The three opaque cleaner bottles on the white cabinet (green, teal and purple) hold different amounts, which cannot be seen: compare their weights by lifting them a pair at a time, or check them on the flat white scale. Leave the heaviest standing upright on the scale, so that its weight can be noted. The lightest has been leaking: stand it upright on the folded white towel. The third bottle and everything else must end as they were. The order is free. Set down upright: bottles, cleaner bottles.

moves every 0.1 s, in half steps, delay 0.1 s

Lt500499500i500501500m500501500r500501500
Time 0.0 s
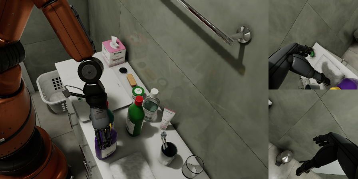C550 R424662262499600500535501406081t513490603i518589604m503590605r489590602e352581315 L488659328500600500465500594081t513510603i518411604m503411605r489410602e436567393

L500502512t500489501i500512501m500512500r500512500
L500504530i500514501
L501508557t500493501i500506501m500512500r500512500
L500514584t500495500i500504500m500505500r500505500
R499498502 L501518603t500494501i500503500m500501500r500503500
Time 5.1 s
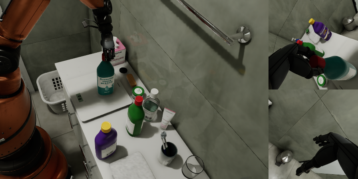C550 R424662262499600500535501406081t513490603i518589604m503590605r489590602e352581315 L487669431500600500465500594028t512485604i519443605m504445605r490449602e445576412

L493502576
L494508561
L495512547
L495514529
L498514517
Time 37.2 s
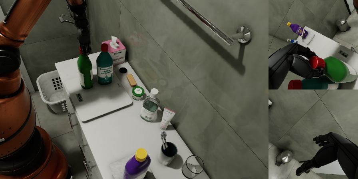C550 R424662262499600500535501406081t513490603i518589604m503590605r489590602e352581315 L458674445500600500465500594028t513487604i518446606m503446606r490453602e444576416

L511474476
L519476465
L528482452
L537490440
L548496428
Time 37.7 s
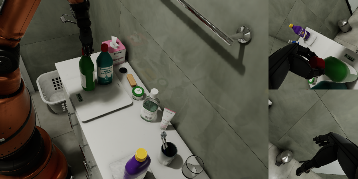C550 R424662262499600500535501406081t513490603i518589604m503590605r489590602e352581315 L463669436500600500465500594028t513488604i518446606m503447606r490454602e438571412

L556496421
L563496418
L569496419
L572498421
L574496422
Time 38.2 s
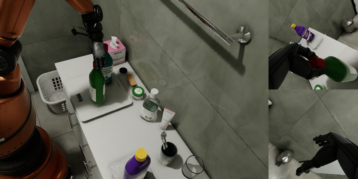C550 R424662262499600500535501406081t513490603i518589604m503590605r489590602e352581315 L478669417500600500465500594028t513488605i518446606m503447606r490454602e435567407

L577496426
L578496428
L581496430
L582498433t500473494
L584500438
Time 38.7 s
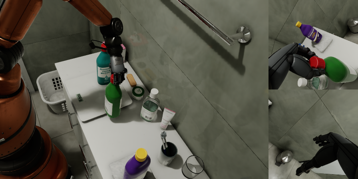C550 R424662262499600500535501406081t513490603i518589604m503590605r489590602e352581315 L501669395500600500465500594028t513488605i518446606m503448606r490454602e442571402

L581504444
L573512449
L563520459
L551526469
L539530478
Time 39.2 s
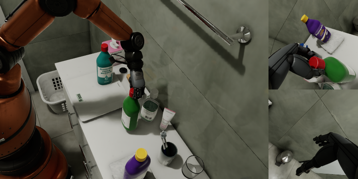C550 R424662262499600500535501406081t513490603i518589604m503590605r489590602e352581315 L521673381500600500465500594028t512488605i518447606m503447606r490454602e454580396

L525530488
L513526493
L504518497
L500510500
hold
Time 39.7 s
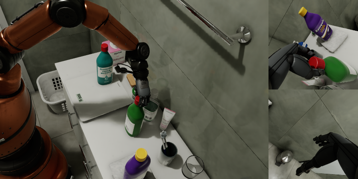C550 R424662262499600500535501406081t513490603i518589604m503590605r489590602e352581315 L526681378500600500465500593028t512488605i518447606m503447606r490454602e461587394

hold
Lt502473493m501511495
hold
hold
Lt502475494i499515495
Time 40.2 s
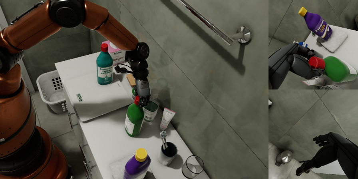C550 R424662262499600500535501406081t513490603i518589604m503590605r489590602e352581315 L526681378500600500465500594028t512488605i518447606m503447606r490454602e461588394

L500502500t501488498i500507498m501505498
Lt500501500i500499500m500499500
L500500500t500502500i500498500m500497500r500497500
Lt499504500i500496500m499496500r500495500
Lt500508499i500486499m500484499r500481500
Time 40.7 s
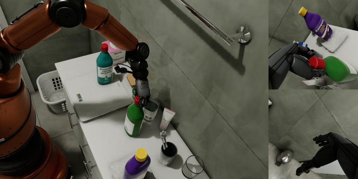C550 R424662262499600500535501406081t513490603i518589604m503590605r489590602e352581315 L526681378500600500465500594033t512490605i518444606m503445606r490453602e461588394

L499496502t500518499i500471498m500478500r500469500
L499480502t501518499i500471499m501474500r500469500
L497458501t500510500i500484500m501481500r500480500
L489436499i500495500r500488499
L476424503m500496499
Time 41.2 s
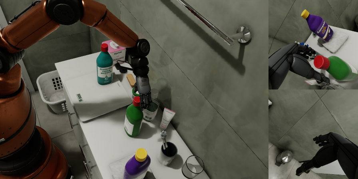C550 R424662262499600500535501406081t513490603i518589604m503590605r489590602e352581315 L525675378500600500465500594081t512509604i518414605m503417606r489419603e459585395

L447430505
L423446508t500499500
L426464506
L447476505
L473488504
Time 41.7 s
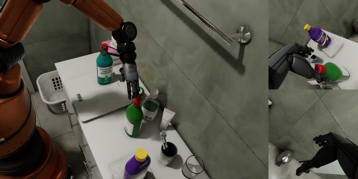C550 R424662262499600500535501406081t513490603i518589604m503590605r489590602e352581315 L510660380501600500464500593079t512506604i518414605m503415605r489414602e444571398

hold
hold
hold
hold
hold
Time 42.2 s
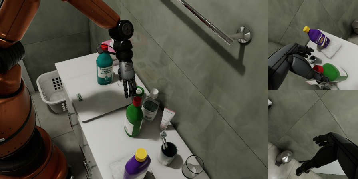C550 R424662262499600500535501406081t513490603i518589604m503590605r489590602e352581315 L508660380500600500465500594080t512507604i518414605m503415605r489414602e441570399

hold
hold
hold
hold
hold
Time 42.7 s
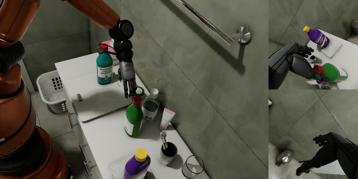C550 R424662262499600500535501406081t513490603i518589604m503590605r489590602e352581315 L508660380500600500465500594080t512507604i518414605m503415605r489414602e441570399

done
